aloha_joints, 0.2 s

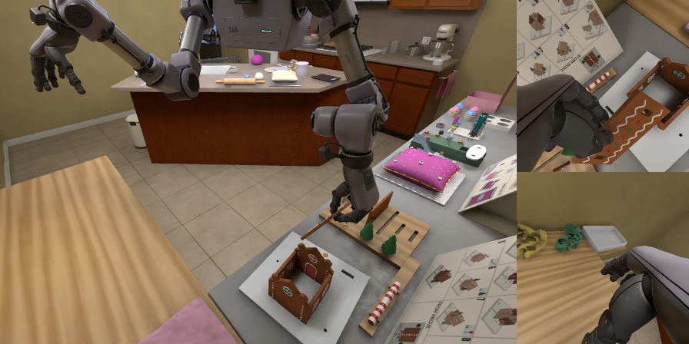R joints 43 -15 94 -54 -115 53, 550 -274 458, 9 2 -100, 23 -97 0, 96, tips 15 -12 123, 26 105 124, 5 106 125, -16 106 122, -40 102 103. L joints -3 31 115 21 -102 78, 391 410 209, -11 -41 -91, -36 -83 42, 1, tips 15 -40 123, 21 -56 125, 5 -55 125, -12 -42 56, -28 -40 51. Torso joints 681. Base. Camera 855 456 630, -71 -40 -57, -48 88 -1
[-0.058, 0.539, 2.001, 0.365, -1.789, 1.363, 0.01, 0.015, -0.040, 0.123, 0.021, -0.056, 0.125, 0.005, -0.055, 0.125, -0.012, -0.042, 0.056, -0.028, -0.040, 0.051, 0.750, -0.261, 1.632, -0.949, -2.004, 0.933, 1.00, 0.015, -0.012, 0.123, 0.026, 0.105, 0.124, 0.005, 0.106, 0.125, -0.016, 0.106, 0.122, -0.040, 0.102, 0.103, 0.681, 0.000, 0.000, 0.000]

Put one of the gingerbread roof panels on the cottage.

[0.106, 0.425, 1.831, 0.392, -1.797, 1.268, 0.00, 0.019, -0.070, 0.108, 0.020, -0.039, 0.117, 0.005, -0.040, 0.116, -0.012, -0.042, 0.056, -0.027, -0.040, 0.051, 0.751, -0.260, 1.631, -0.946, -2.006, 0.934, 1.00, 0.015, -0.012, 0.123, 0.026, 0.105, 0.124, 0.005, 0.106, 0.125, -0.016, 0.106, 0.122, -0.040, 0.102, 0.103, 0.681, 0.000, 0.000, 0.000]
